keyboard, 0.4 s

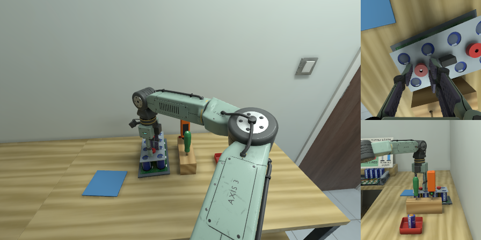R -125 454 491, 0 100 0, 24 0 97, 35. Base. Camera 552, 0 52 85, 100 0 0

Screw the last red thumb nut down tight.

> q44
